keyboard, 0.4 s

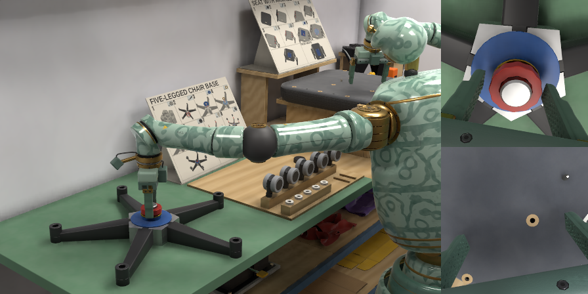R 530 484 2171, -2 97 23, 100 0 10, 110. L -183 678 1490, 0 100 1, 0 -1 100, 66. Base. Camera 758, 0 32 95, 100 0 0

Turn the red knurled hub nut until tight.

L> r1 w1 q41
